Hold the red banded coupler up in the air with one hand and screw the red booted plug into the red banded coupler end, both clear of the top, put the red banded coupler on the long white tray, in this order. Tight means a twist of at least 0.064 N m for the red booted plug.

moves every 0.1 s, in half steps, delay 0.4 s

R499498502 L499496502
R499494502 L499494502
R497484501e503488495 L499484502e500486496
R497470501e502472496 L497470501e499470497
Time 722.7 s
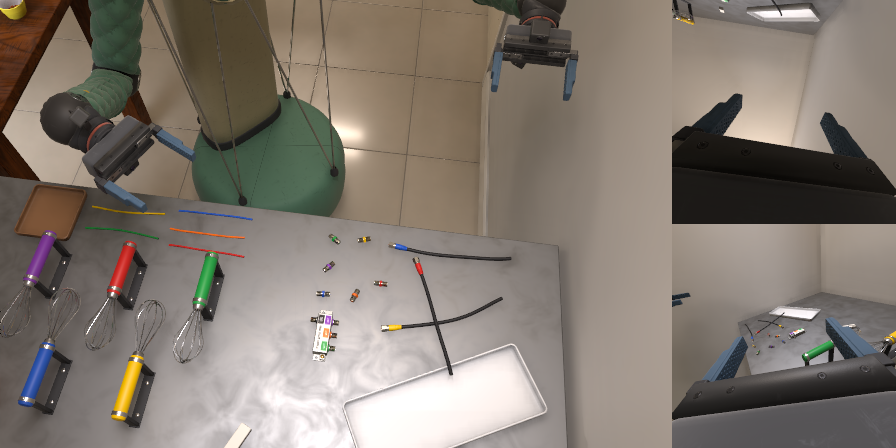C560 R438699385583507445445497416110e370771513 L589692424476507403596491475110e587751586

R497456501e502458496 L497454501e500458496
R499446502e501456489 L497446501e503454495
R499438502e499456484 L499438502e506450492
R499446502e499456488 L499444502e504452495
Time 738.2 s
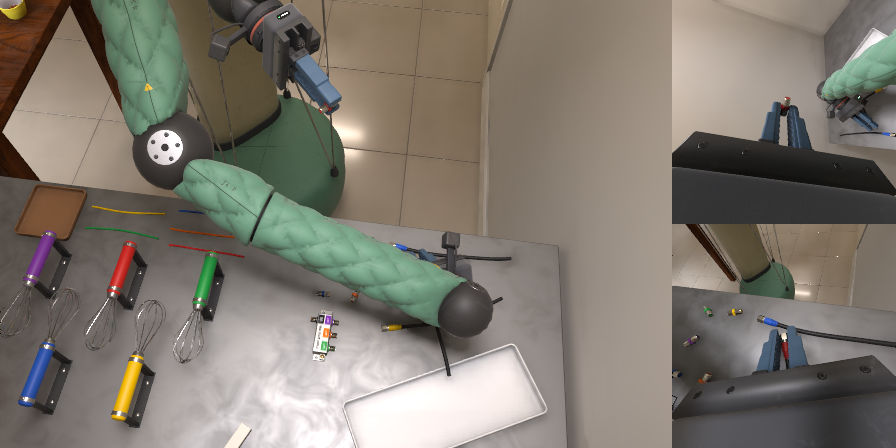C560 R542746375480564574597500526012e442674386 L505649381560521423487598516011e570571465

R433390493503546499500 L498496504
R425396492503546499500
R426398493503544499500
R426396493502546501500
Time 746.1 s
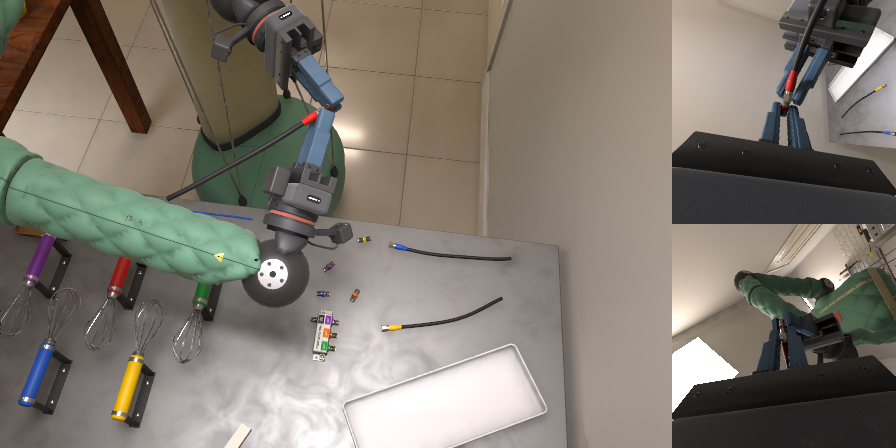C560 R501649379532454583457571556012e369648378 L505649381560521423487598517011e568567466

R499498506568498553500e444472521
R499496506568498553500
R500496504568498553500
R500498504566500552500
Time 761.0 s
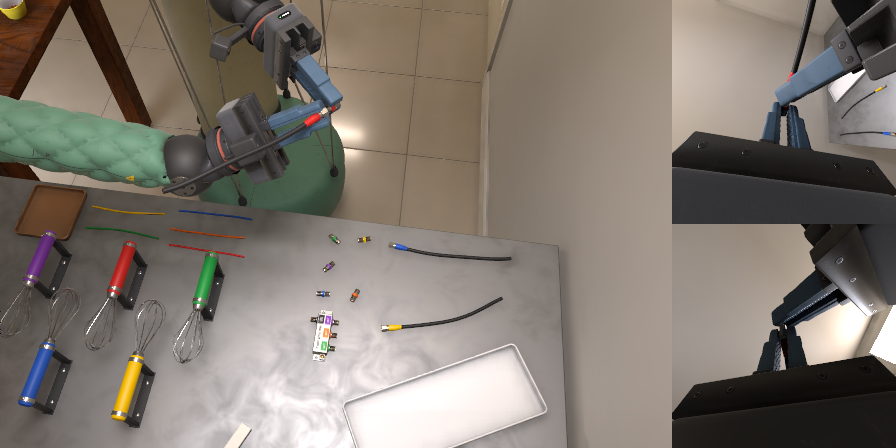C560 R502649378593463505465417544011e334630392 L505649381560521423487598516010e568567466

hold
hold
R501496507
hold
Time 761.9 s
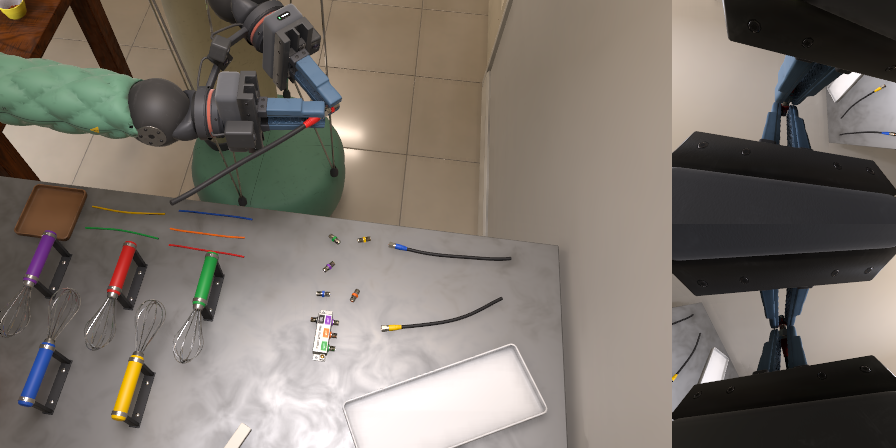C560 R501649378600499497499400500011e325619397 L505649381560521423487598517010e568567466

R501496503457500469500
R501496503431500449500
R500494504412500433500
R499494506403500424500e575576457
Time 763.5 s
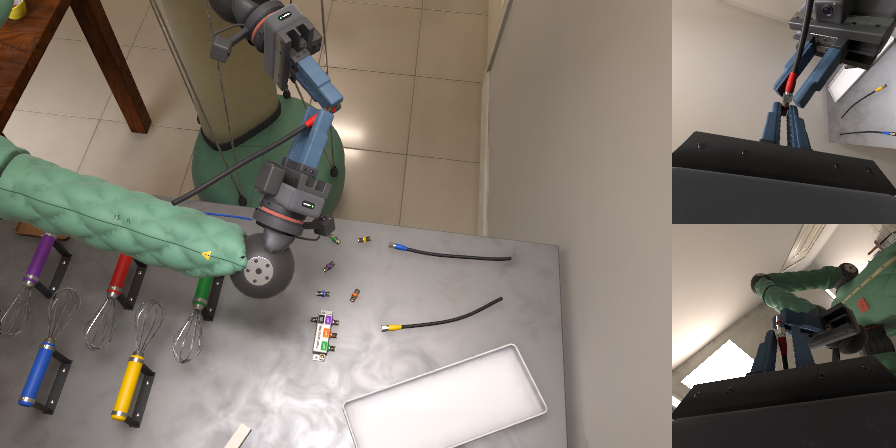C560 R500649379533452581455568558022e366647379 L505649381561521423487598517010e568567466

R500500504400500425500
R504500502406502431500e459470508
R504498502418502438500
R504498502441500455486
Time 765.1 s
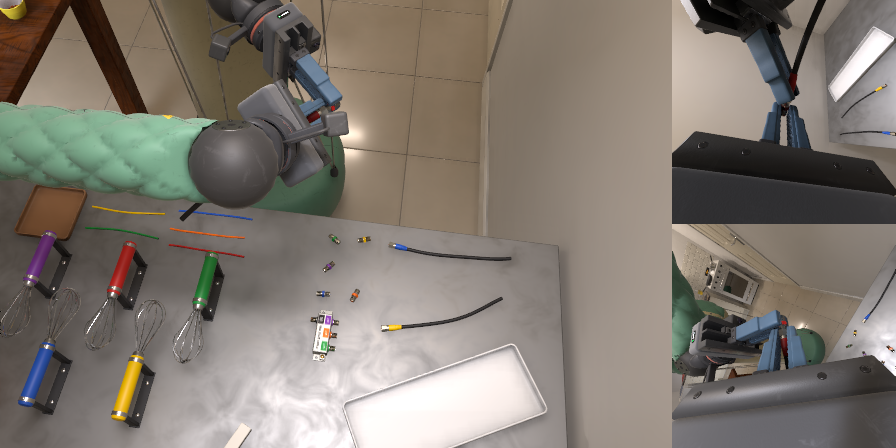C560 R500650379537551578550560437011e362636378 L505649381561521423487598517010e568567466

R497492505582498562500
R497492505580500561500e506530507
R500494504581500564500e493524510
R501496503581500564500
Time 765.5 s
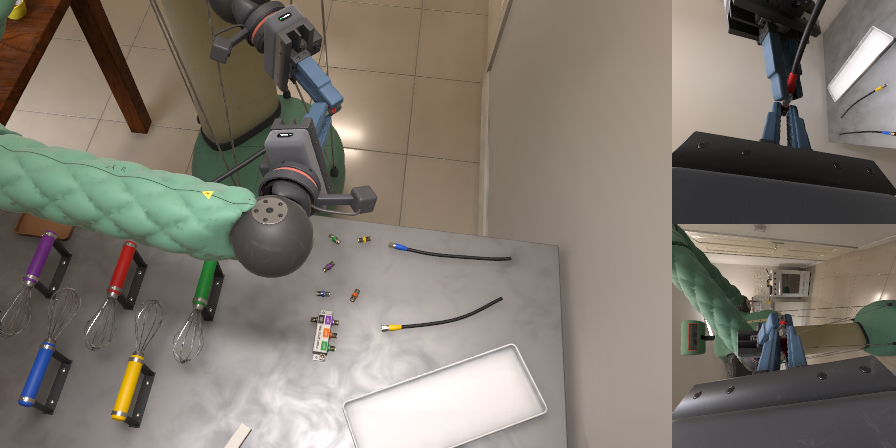C560 R500649379522515596516597481011e371641376 L505649380561522424487598517010e568567466

R502496501580498561500
R501496503580498561500
R501496503581500564500e444492521
R501498503579500563500
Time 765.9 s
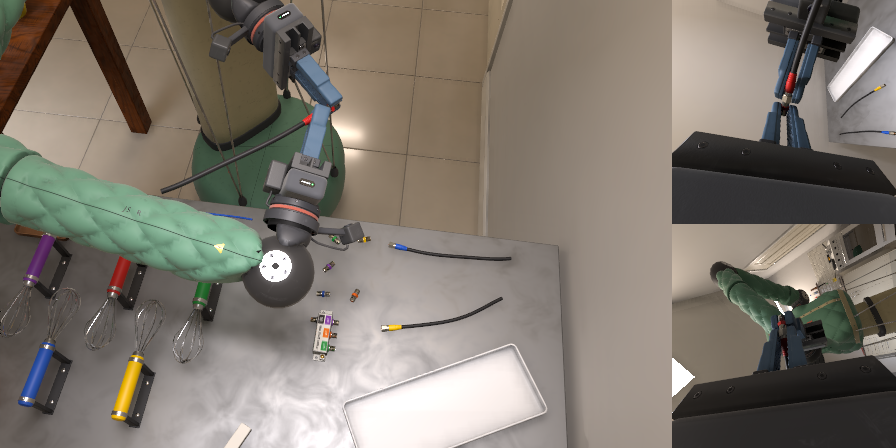C560 R500649379526469592472588537011e370646378 L505649381561522423487598517010e568567466

R501498503580500561500
R500498504582500562500
R500500504579498563500e430452527
R500500504579498563500
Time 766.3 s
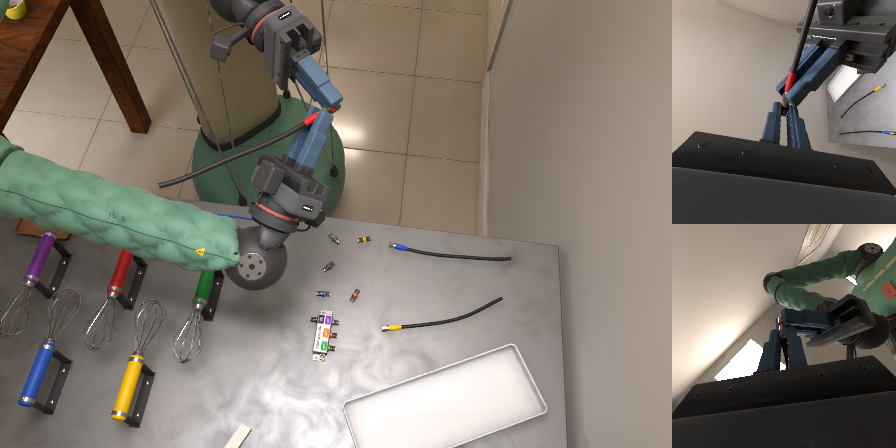C560 R501648379547439564442534574011e359647382 L505649381560522423487598517010e568567466

R502500505579498563500
R500500504581498564500
R500498504579498563500
R500498504574498558500
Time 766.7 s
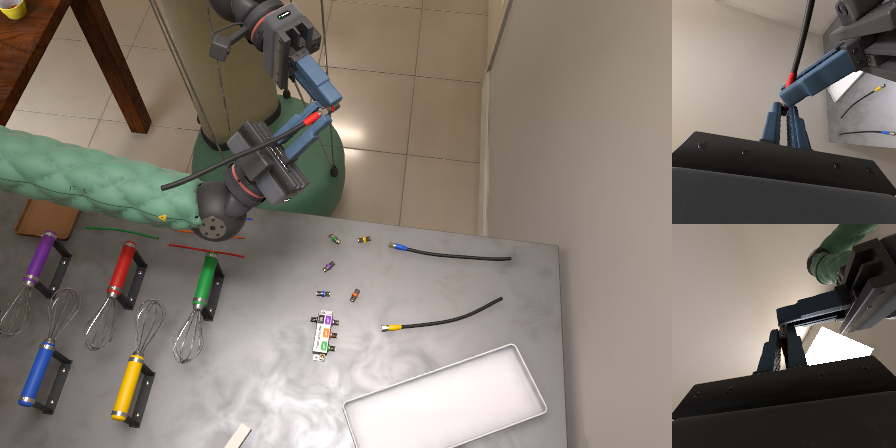C560 R501648378575440527443462573011e343639388 L505649381560521423487598517010e568567466

R500498504568498553500
R502498505545500536500
R502496505520500518500
R501496507505500504500
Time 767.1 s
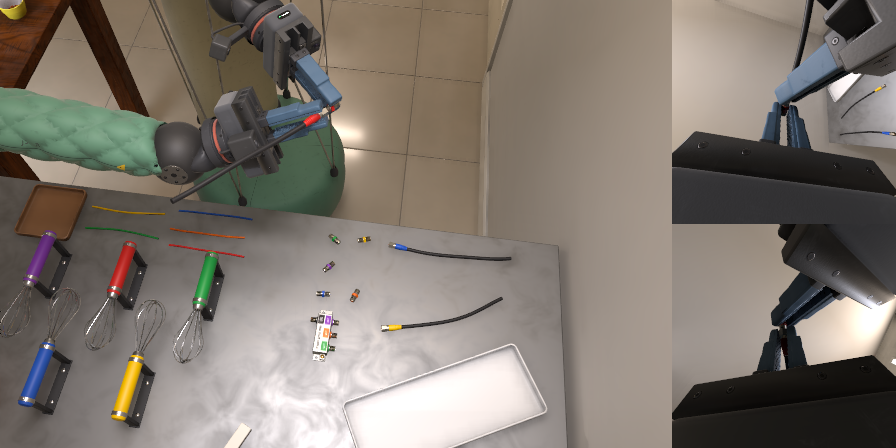C560 R501649378596471501472410534011e330626395 L505649381560521423487598517010e568567466

hold
hold
hold
R501494507498500499511
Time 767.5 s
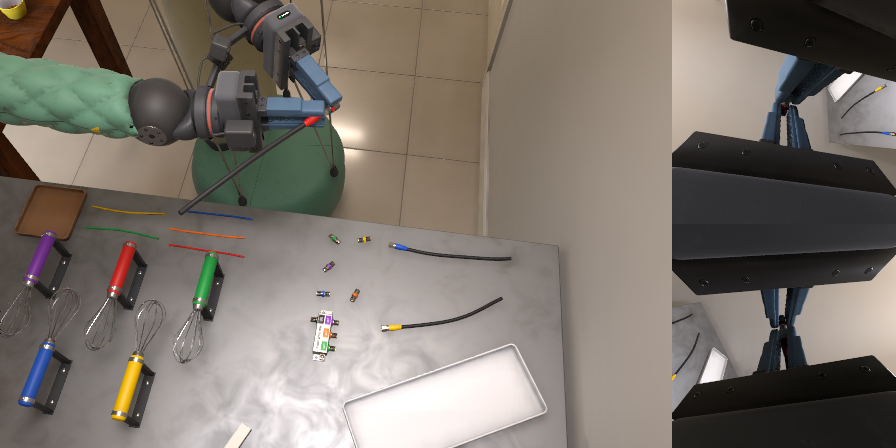C560 R501649378600498496499400501011e325620397 L505649381560521423487598517010e568568466

hold
hold
R503496508
R502496505483500490500
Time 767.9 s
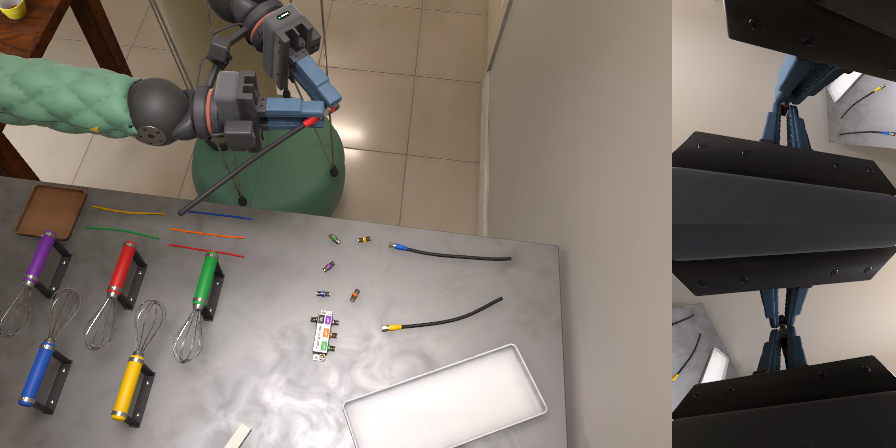C560 R501649378600499496499400499011e325620398 L505649381560521423487598517010e568567466

R500494504457500469500e525524485
R500494504431500449500
R502494505412500433500
R500496504404500425500e577576456
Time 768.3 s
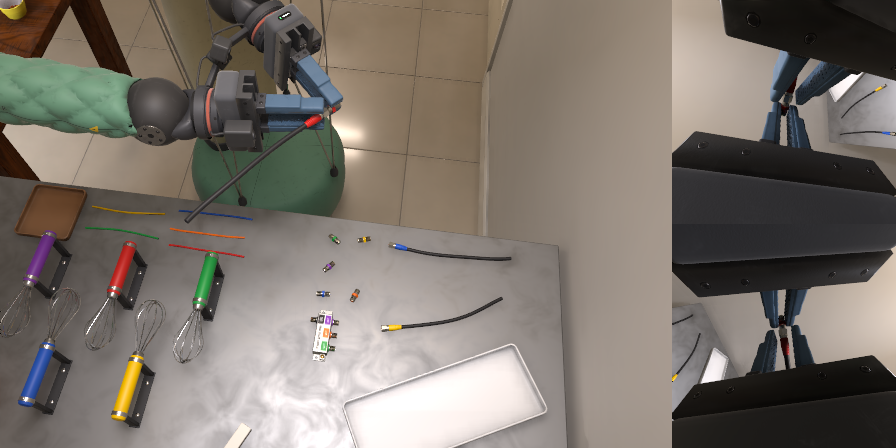C560 R501649378600498497498400501022e325620398 L505649381561521423487598517010e568567466

R499496506399500423500
R498494508399500423500
R498496510401500424500
R498494510400500421500e607562459
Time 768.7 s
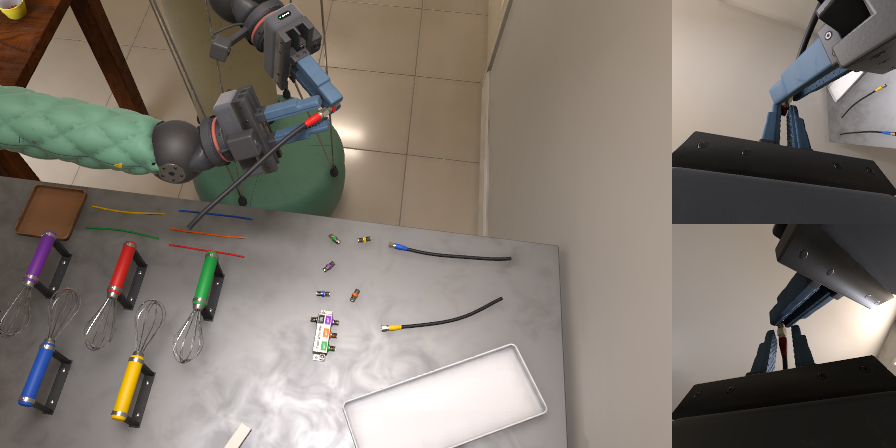C560 R501648378592461507463420547022e331627394 L505649381561521423487598517010e568567466

R498494510400500421500e609546460
R498496508399500423500e601528463
R499498506399500423500e592516467
R499496506397500422500
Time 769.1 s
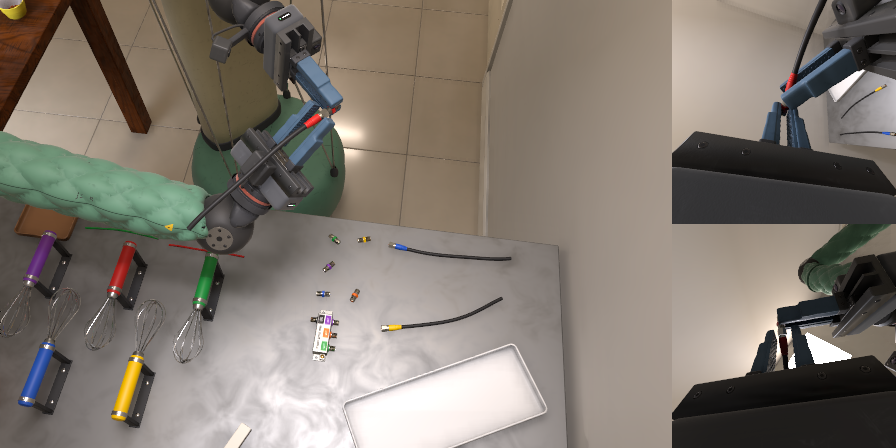C560 R501648378562436545439497579022e348642386 L505649381561521423487598517010e568567466

R499496506399500423500
R497498505399500423500e538478480
R498500504398500425500
R499500502400500425500
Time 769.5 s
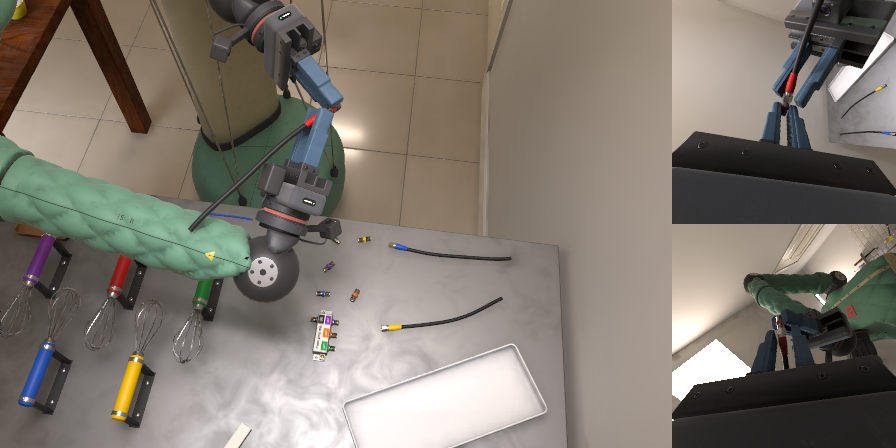C560 R500649379531457585460575552022e366647379 L505649381561521423487598517010e568567466

R501500503399500423500
R504498502405500428500e459470508
R504498502417502437500
R504496502440502457486
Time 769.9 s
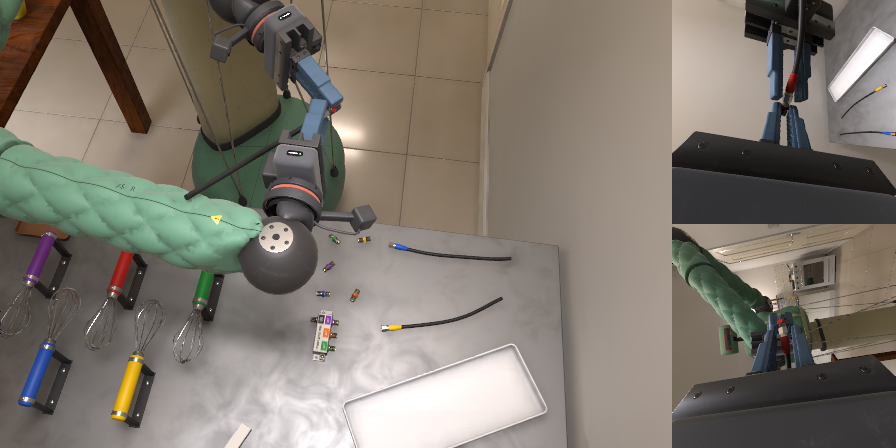C560 R500649379521511597511598487022e372643376 L505649381561521423487598517010e568567465

R503498503470500480500
R504498502492500494500
hold
R500496504514500508500 L502498501
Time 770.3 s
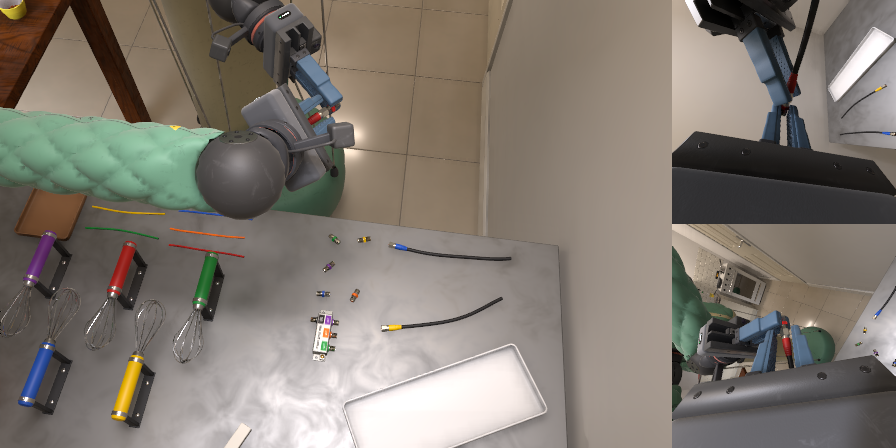C560 R501650379538552576552556435022e362636378 L505649381561521423487598517010e568567465

R499494506535500525500 Le503516497
R499494506557500544500 L500496504
R499494506572500555500e563530483
R498494504580500561500
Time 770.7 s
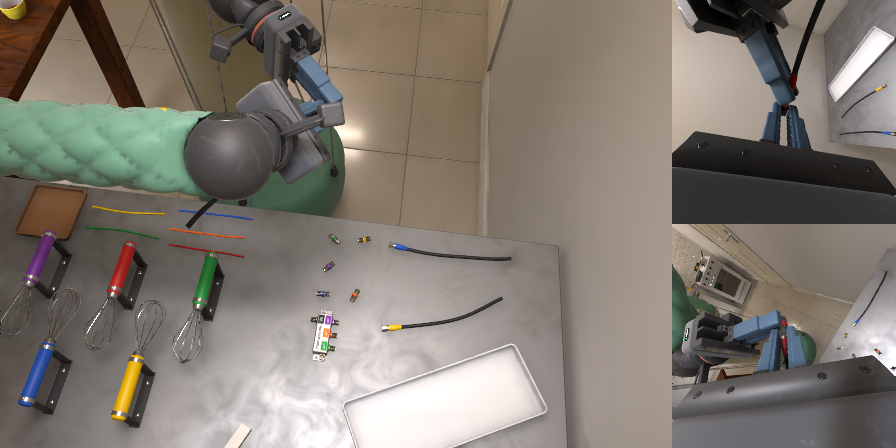C560 R501650379541556572554549432011e359635379 L505649381561521423487598517010e568567465

R497494505584498563500
R497494505582498562500e537534497
R498492504581498564500
R498492504583500564500
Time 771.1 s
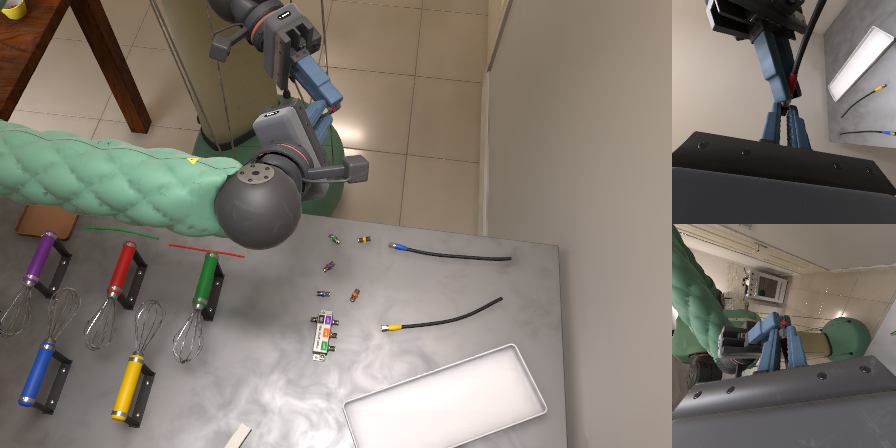C560 R501649379527532591531586460011e367639376 L505649381561522424487598517010e569568466

R500494504582500562500e493526510
R501496503582498562500
R501496503581498564500
R501498503583498564500
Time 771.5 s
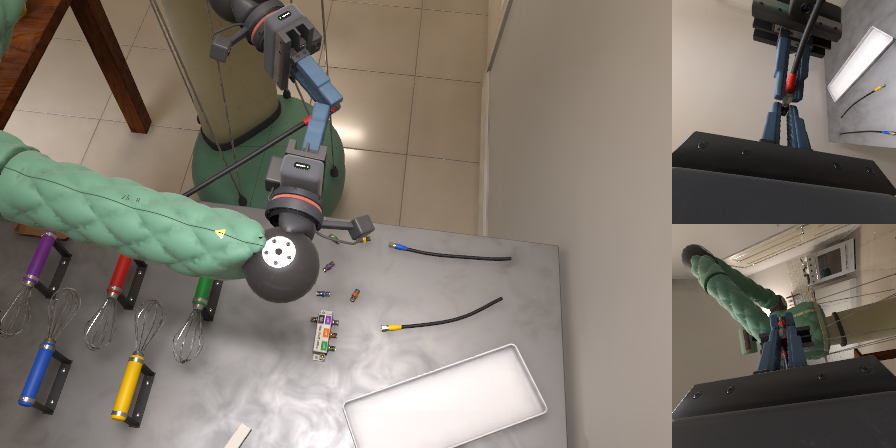C560 R500649379522486597488598516011e372644376 L505649381561522423487598517010e569568466

R501498503583500564500
R501498503580500561500e439482523
R501498503579500563500
R501498503579498563500
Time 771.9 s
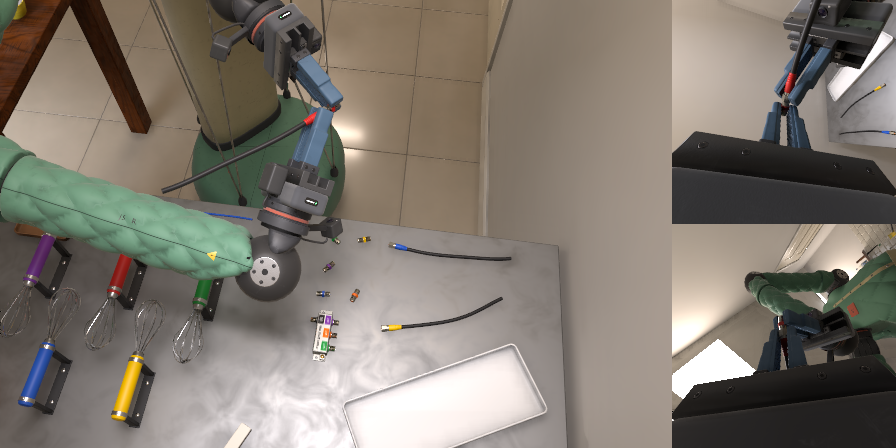C560 R501648379537447576450558564011e366648379 L505649381560522423487598518010e569568466

R500500504581498564500
R500500504581498564500
R500500504581498564500
R500500504581498564500
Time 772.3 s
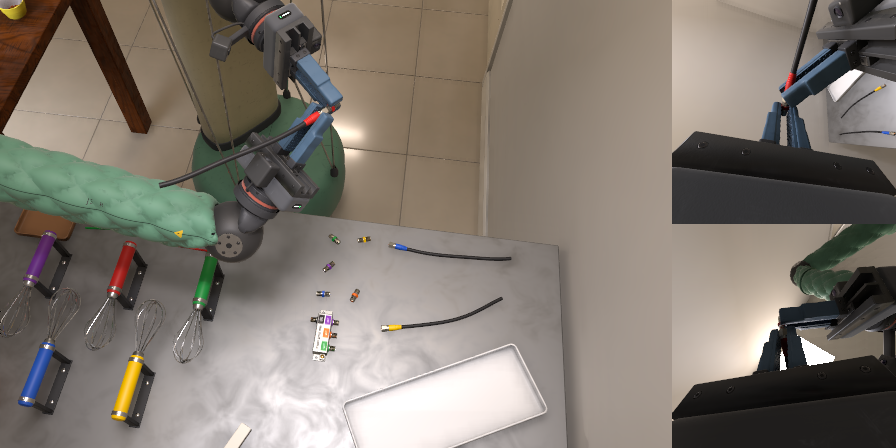C560 R501648379564435541439489578011e352644385 L505649381560522423487598517010e569568466

R500500504579498563500
R500500504575498561500
R500498504566500552500
R502498505545500536500
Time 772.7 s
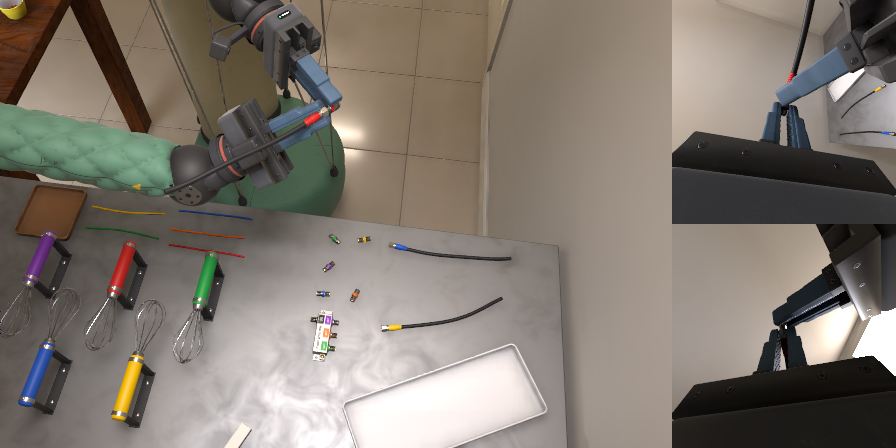C560 R501649378589456509458425552011e336633391 L505649381560521423487598517010e569568466

R501496507522500519500
R501496507
R501496507
hold
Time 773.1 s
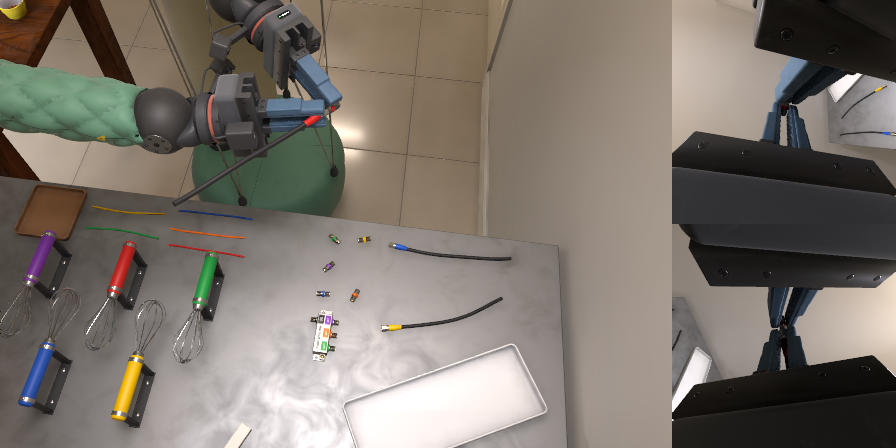C560 R502649378600494496494400505011e326622397 L505649381560521423487598516010e569568466

R500496509498500499511
hold
hold
hold
R502496505492500494500
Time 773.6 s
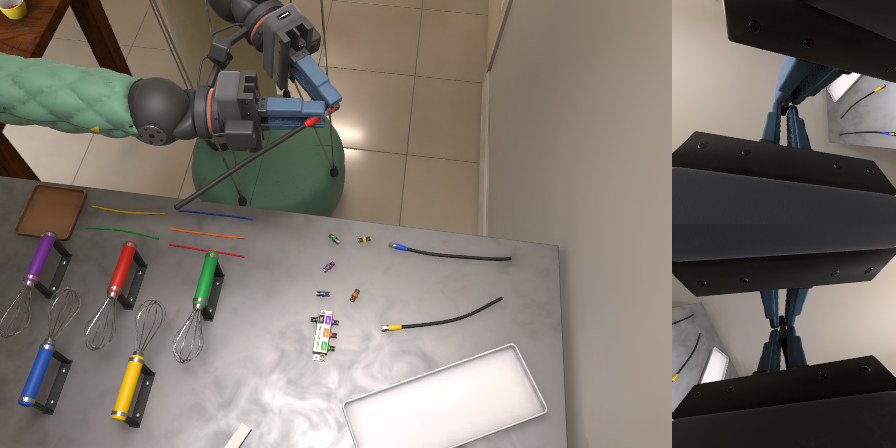C560 R501649378600499496499400500011e325620398 L505649381560521423487598517010e569568466

R502494505469500477500e519516487
R502494505440500457500
R500494504420500439500
R500498504405500428500
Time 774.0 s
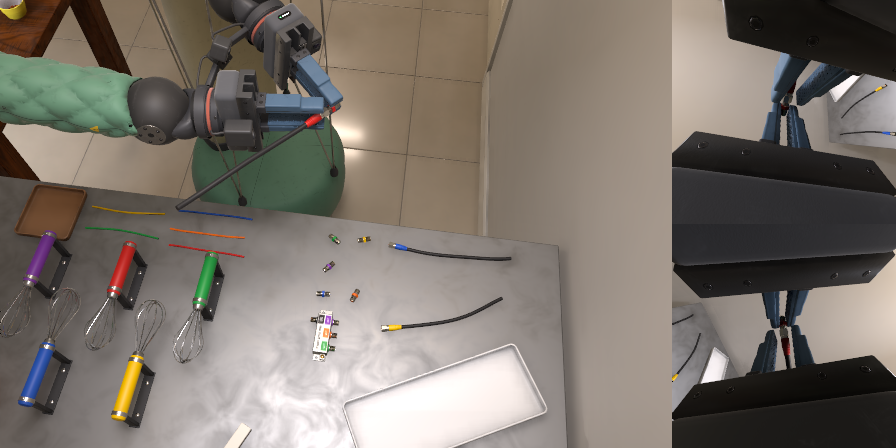C560 R501649378600499496499400500022e325620398 L505649381561521423487598517010e569568466

R499496506403500424500e584580455
R498496508399500423500
R498494508397500422500
R498496508398500420500e608564457
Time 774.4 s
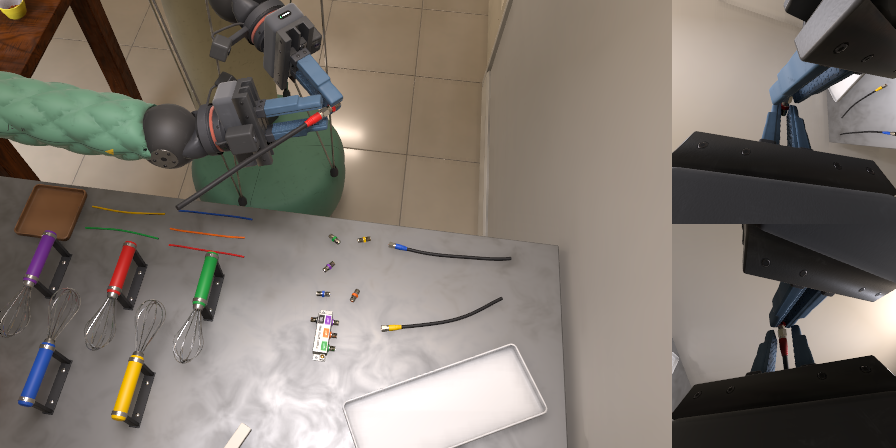C560 R501648378596471502472410535022e330626395 L505649381561521423487598517010e569568466

R498496508402500422500
R498494508399500423500
R499496506401500424500
R499496506397500422500e585506469
